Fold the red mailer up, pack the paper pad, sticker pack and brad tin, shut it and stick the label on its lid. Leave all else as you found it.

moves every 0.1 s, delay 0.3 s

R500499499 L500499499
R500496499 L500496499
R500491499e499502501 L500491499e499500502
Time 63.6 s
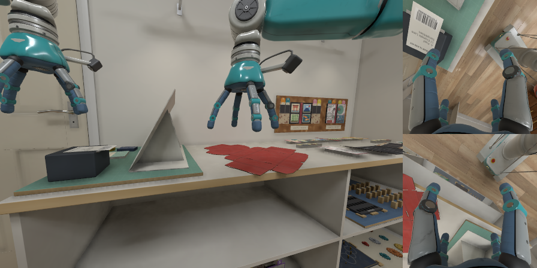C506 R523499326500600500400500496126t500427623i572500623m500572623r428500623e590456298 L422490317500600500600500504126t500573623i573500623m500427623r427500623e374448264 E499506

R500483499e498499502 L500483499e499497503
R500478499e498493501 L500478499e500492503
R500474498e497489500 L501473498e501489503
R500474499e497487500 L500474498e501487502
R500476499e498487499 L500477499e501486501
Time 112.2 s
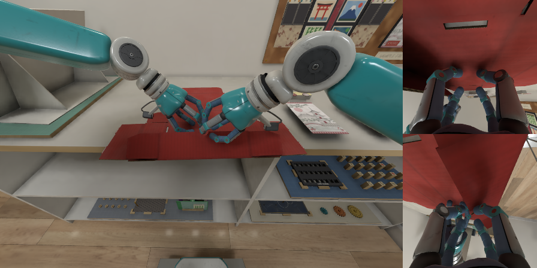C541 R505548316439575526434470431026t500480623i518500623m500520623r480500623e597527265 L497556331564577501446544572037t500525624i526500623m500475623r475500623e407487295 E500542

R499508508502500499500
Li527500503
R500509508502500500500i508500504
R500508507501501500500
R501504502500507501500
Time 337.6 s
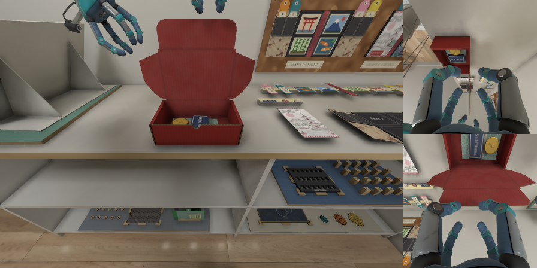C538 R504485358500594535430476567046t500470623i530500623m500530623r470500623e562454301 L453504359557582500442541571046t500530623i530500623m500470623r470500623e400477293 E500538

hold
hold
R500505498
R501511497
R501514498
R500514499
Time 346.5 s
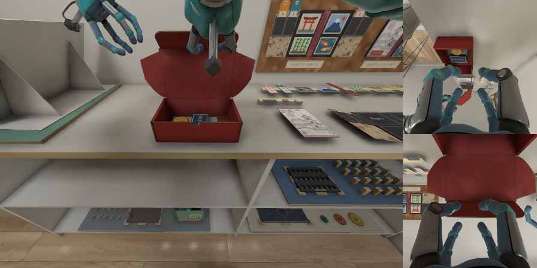C538 R505498337501545589429437532047t500470623i530500623m500530623r470500623e576486298 L453504359557582500442541571046t500530623i530500623m500470623r470500623e400477293 E500538

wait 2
R522498496493491495500
R543498493486480490500 L501499499501500500500
R552498492485475488500
R547498493486474488500e571482479 L501499499501500500500
R539499497487472489500e562479475 L499499500501500500500
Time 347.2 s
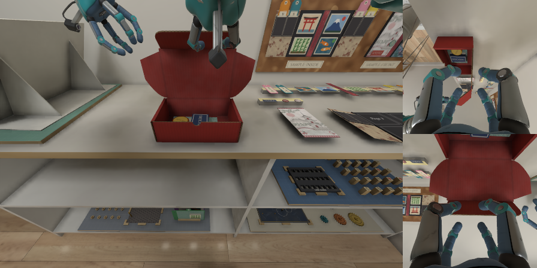C538 R508497336498550586426441532047t500470623i530500623m500530623r470500623e580485298 L453504359558582500442541571046t500530623i530500623m500470623r470500623e400477293 E500538

R533500501488471491500 L500499500
R526500505489471493500 L501499499501500500500
R518500508490470494500 L500499499
R512502514492469495500 L499500499501500500500
R511504522493469496500
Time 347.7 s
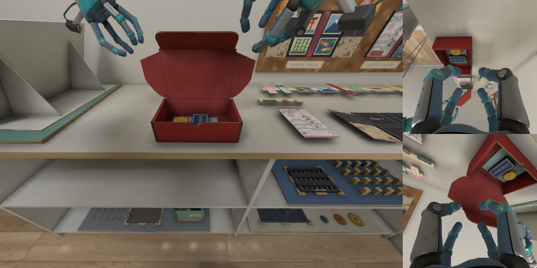C538 R530498333473572563407464501047t500470623i530500623m500530623r470500623e614477287 L453504359557582501442540572046t500530623i530500623m500470623r470500623e399477293 E500538

R512507530493469498500 L501499500501500500500
R511508536494468500500 L501499500
R511509536496471502500 L500499499501501500500
R510508534497475503500 L501499499
R508507528498480502500
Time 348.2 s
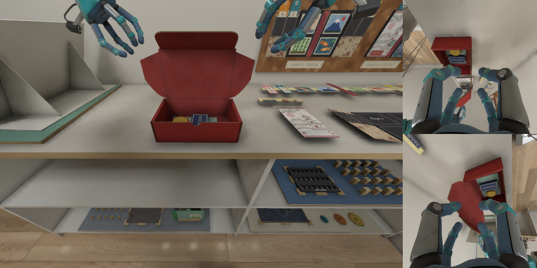C538 R538501343453583530416468456047t500470623i530500623m500530623r470500623e619473284 L454505359557582502442538572046t500530623i530500623m500470623r470500623e399478292 E500538

R504503515500489501500
R502500504
hold
R501499499500500500500
hold
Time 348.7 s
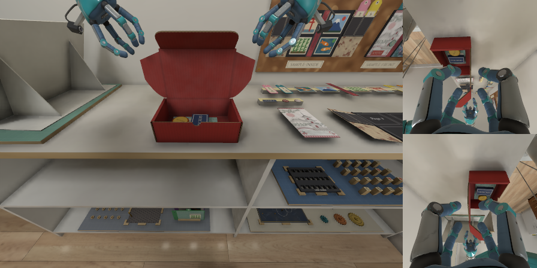C538 R542505358443582504441462429047t500470623i530500623m500530623r470500623e605475292 L454505359557582502443538573046t500530623i530500623m500470623r470500623e399478292 E500538

hold
R495505500t500504500i496500500m500496500r504500500 L505505499t500496500i496500500m500504500r504500500
R490512500t500503499i494500498m500494498r506500498 L510511499501500500500t500496499i495500499m500506498r505500499
R488516501t500502500i497500500m500497500r503500500 L511515500t500498500i498500500m500503500r502500500
R488515500501500500500t500503500i495500499m500496499r505500499 L511515500t500497499i495500499m500505499r505500499
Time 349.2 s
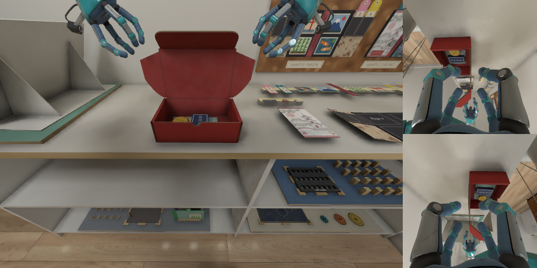C538 R542505359442582504441462428047t500470623i530500623m500530623r470500623e605475293 L454505359557582502443538573046t500530623i530500623m500470623r470500623e399478292 E500538

R489515500t500508497i488500496m500489496r512500496 L512514499t500492497i488500496m500512496r512500496
R489514500t500501500i498500500m500498500r502500500 L511513499t500498500i497500500m500503500r503500500
R493508500i504500502m500503502r496500502 L506508500t500502502i503500502m500496502r496500502
Rt500496502
Ri504500501r496500501 Li504500501m500495501r496500501
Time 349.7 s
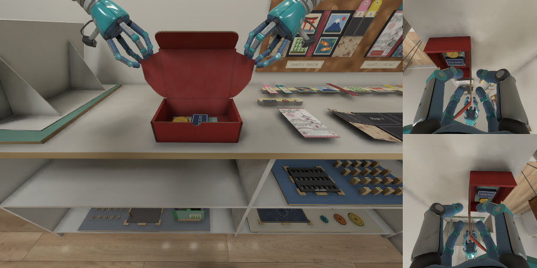C538 R536514359442582504442463428033t500476622i522500622m500523621r478500622e602479294 L460513360557582503443537573032t500524622i523500621m500478622r477500621e402482293 E500538

Rt500503500i496500500m500497500r504500500 Lt500496500i496500500m500504500r504500500
Rt500504500m500495500 Lt500494500
Rt500504500i495500500m500495500r505500500 Lt500494500i495500500r505500500
Rt500504500i495500500m500495500r505500500 Lt500495500i495500500m500505500r505500500
Rt500504500i495500500m500495500r505500500 Lt500494500i495500500m500505500r505500500
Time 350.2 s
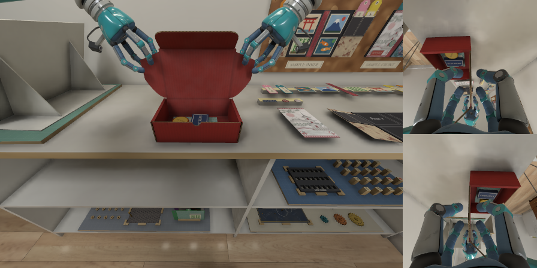C538 R534516359442582504441463428036t500475623i525500623m500525623r475500623e600480294 L461515360557582503443537573035t500524623i525500623m500476623r475500623e403483293 E500538

Rt500504500i495500500m500495500r505500500 Lt500494500i495500500m500505500r505500500
Rt500504500i495500500m500495500r505500500 Lt500494500i495500500m500505500r505500500
Rt500504500i495500500m500495500r505500500 Lt500494500i495500500m500505500r505500500
Rt500504501i494500500m500495500r506500500 Lt500494500i495500500m500505500r505500500
Rt500504501i494500500m500495500r506500500 Li495500500m500505500r505500500
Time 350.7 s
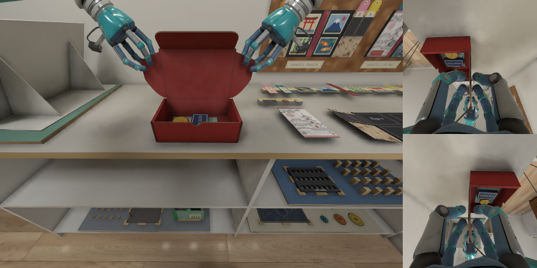C538 R534516359442582504441463428022t500482623i517500623m500517623r483500623e600480294 L461515360557582503443537573018t500515623i517500623m500483623r483500623e403483293 E500538

Rt500505500i494500500m500494500r506500500 Lt500500499i494500500m500506500r505500500
Rt500506500i494500500m500494500r506500500 Li498500500m500506500r506500500
Rt500506499i498500499m500498499r501500499 Li500500499m500501499r506500499
Rt500503498i494500497m500494497r507500497 Lt500492497i491500495m500508495r508500495
Rt500508494i485500491m500486491r515500491 Lt500487494i483500490m500516490r515500490
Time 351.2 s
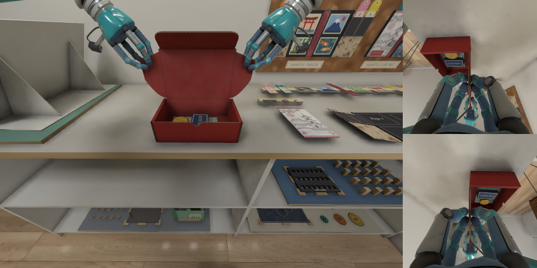C538 R534516359442582504441463428009t500488624i510500624m500511624r490500624e600480294 L461515360557582503443537573006t500509624i511500624m500489624r489500624e403483293 E500538

Rt500513491i478500486m500479486r522500486 Lt500484491i477500485m500522485r521500485
Rt500514491i477500484m500478485r523500484 Li479500486
Rt500513492i478500485m500479486r522500485 Li480500487
hold
Ri479500486 Lr519500487
hold
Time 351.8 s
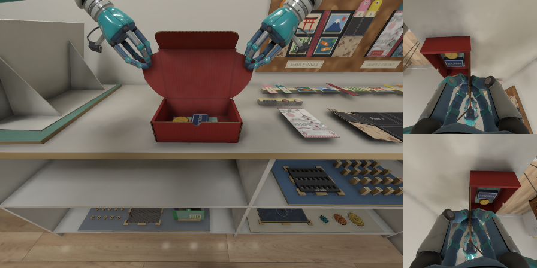C538 R534516359442582504442463428003t500492622i507500623m500508623r492500623e600481294 L461515360557582503443537573002t500507623i508500623m500492623r492500623e403483293 E500538

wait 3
L499498499
hold
hold
R500498497499508500500 L500498497499492500500
R499498494498515500500 L500498494499485500500
R499498493498518500500 L501497492499482499500
R498498493499518500500 L502497493498482499500t500485491i480499487m499520487r519499488
R498499494499518501500 L502498494498482499500
R498498494498518501500e512497494 L503498494498482500500
R497498493499519500500 L504498493499482500500
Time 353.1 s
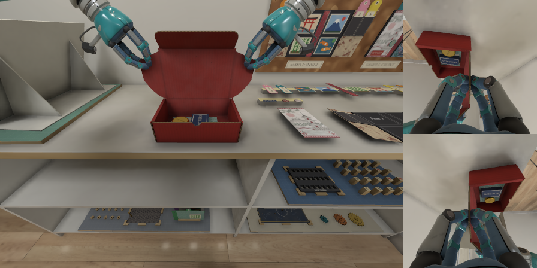C538 R534516358444582514428461443003t500492622i507500623m500508623r492500623e605481292 L461515358556582513429539559002t500507623i508500622m500492623r492500623e398485290 E500538

R495498493500519500500 L504498492499481499500t500485490i481499488m499520487r518499488
R495498493500518500500 L505498492500481499500i481499488m499520487r518499488
R495498493500518500500 L506498493500482500500i481499488m499520487r518499488
R494498493500519501500 L506498493500482500500i481499487m498520487r518499488
R493498493500519500500 L506498492500481500500i481499487m498520487r518499488
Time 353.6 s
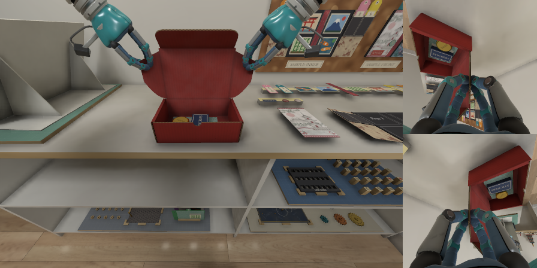C538 R533516355451582531413460470003t500492622i507500623m500508623r492500623e611480289 L463515356549582529414541531002t500507623i508500622m500492623r492500623e392487286 E500538

R493498493500518500500 L507498493500482500500i481499487m498520487r518499488
R493498494500518500500 L507498494500482500500i481499487m498520487r518499488
R492498495500519500500 L508498494500482500500i481499487m498520487r518499488
R491498495500519500500 L508498494500482500500i481498488m498520487r518498488
R491498495500518500500 L508498495501482500500t499485490i481498487m498520487r518498488
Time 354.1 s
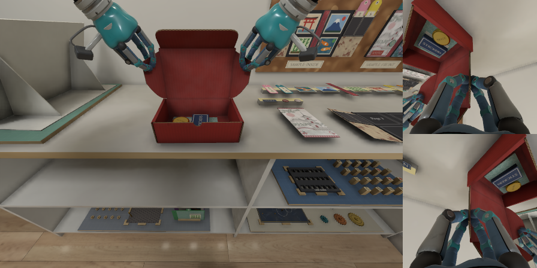C538 R530516352464582545409460501003t500492622i507500623m500508623r492500623e611480289 L465515353537582544408540501002t500507623i508500622m500492623r492500623e391488285 E500538

R492498495500518500500 L509498495501482500500t499484490i481498487m498520487r518498488
R491498496500518500500 L510498496500481500500t499484490i481498487m498520487r518498488
R491499497500518500500 L510498496500481500500t499484490i481498487m498520487r518498488e519499510
R491499497500519500500t500512493i479501485m500480487r522501485 L510497497500482500500t499484490i481498487m498520487r517498489
R490498497500519500500 L510497497500482500500t499484490i480498487m498519487r517498489
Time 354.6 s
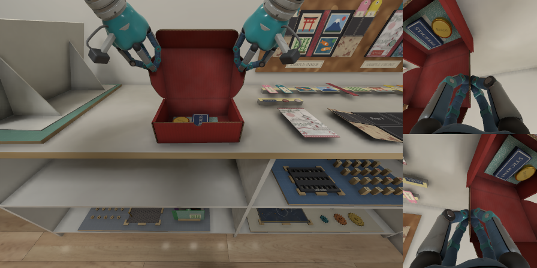C538 R527516350481582554414459531002t500492622i507500623m500508623r492500623e604481292 L468515351520582554413541471001t500507623i508500622m500492623r492500623e396490287 E500538

R490498498500518500500 L510497498500482500500t499484490i480498487m497519487r517498489
R491499497501516500500 L509498497501483500500t499484489i481498487m497519487r517498488
R493502492504510500500 L506501493505490500500t499484489i480498487m497519487r517498488
R496505488508504499500 L503505488509497500500t499484490i481498487m497519487r517498489
R498507485511500499500 L501506485511500500500t499485490i480498487m497519487r518498489
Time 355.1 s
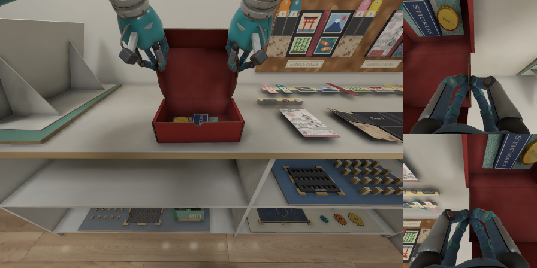C538 R523516350500582558430459558002t500492622i507500623m500507623r492500623e593482296 L472515350501582558428541443001t500507623i508500623m500492623r492500623e406490292 E500538

R499508485511500499500 L501507485511500500500t499485490i481498487m497519487r518498489
R499508485511500499500e504508496 L502508486511500500500t499484489i481498487m497519487r518498489
R498508486510499499500 L501507487510501501500t499484489i481498487m497519487r517498489
R498505491506499500500 L501505491506501501500t499484489i481498487m497519487r517498489
Lt499484490i481498488m497519488r518498489
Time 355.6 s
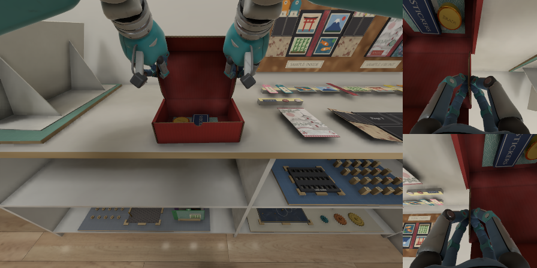C538 R522519344504571571434449555002t500492622i507500623m500507623r492500623e591487295 L473518344498571571433551447001t500507622i508500623m500492623r492500623e406495290 E500538

Lt499484489i481498487m497519487r517498489
Lt499484489i481498487m497519487r517498489
R499501498500499499500 L501501498501501500500t499484489i481498487m497520487r518498489
R500505494504499499500i478501485m499481488r522501485 L501505494505500500500t499484489i481498487m497520487r517498489
R500510490509498499500i478501485m499481488r522501485 L501509489509499501500t499484489i481498487m497520487r517498489
R501513488511498499500i479501485m499481488r522501485 L501512486510499501500t499484490i481498488m497520487r518498489
